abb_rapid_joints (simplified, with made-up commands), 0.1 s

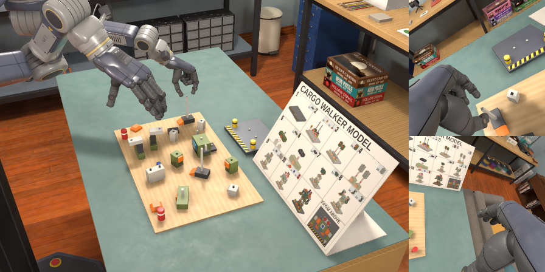R joints -66 83 51 102 -71 -97 -26, 482 -61 412, 0 0 -100, 100 0 0, 96, tips 15 -12 123, 21 106 124, 4 106 125, -13 107 122, -28 104 102. L joints 101 64 -99 99 43 -51 48, 431 482 132, 11 -13 -99, -80 -60 -1, 16, tips 15 -25 124, 15 -69 125, 6 -43 74, -10 -40 66, -21 -39 59. Torso joints 697. Base. Camera 827 -809 914, -20 78 -59, 97 25 -1
T_ROB_R: MoveAbsJ [-65.8,82.8,50.7,102.0,-70.9,-97.4,-25.6], v10, fine, tool0;
T_ROB_R: g_MoveTo 96.0;
T_ROB_R: Set_thumb [14.9,-12.0,123.1];
T_ROB_R: Set_index [21.1,105.6,124.2];
T_ROB_R: Set_middle [3.9,106.3,125.3];
T_ROB_R: Set_ring [-12.6,106.7,121.6];
T_ROB_R: Set_little [-28.1,104.4,102.2];
T_ROB_L: MoveAbsJ [101.4,63.6,-99.2,98.6,43.0,-51.2,48.0], v10, fine, tool0;
T_ROB_L: g_MoveTo 15.9;
T_ROB_L: Set_thumb [15.2,-25.1,124.0];
T_ROB_L: Set_index [15.5,-69.0,125.2];
T_ROB_L: Set_middle [6.2,-43.1,73.9];
T_ROB_L: Set_ring [-9.7,-39.8,66.4];
T_ROB_L: Set_little [-21.2,-38.7,59.3];
Set_torso [697.1];
Set_base [0.0,0.0,0.0];

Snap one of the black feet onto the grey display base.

T_ROB_R: MoveAbsJ [-65.8,82.8,50.8,101.9,-70.8,-97.3,-25.6], v10, fine, tool0;
T_ROB_L: MoveAbsJ [102.4,64.1,-99.3,98.8,44.4,-51.1,46.6], v60, fine, tool0;
T_ROB_L: g_MoveTo 16.2;
T_ROB_L: Set_thumb [15.4,-25.2,124.0];
T_ROB_L: Set_index [15.4,-68.6,125.2];
T_ROB_L: Set_middle [5.8,-43.5,73.3];
T_ROB_L: Set_little [-20.8,-38.8,59.2];
Set_base [0.1,0.1,0.0];
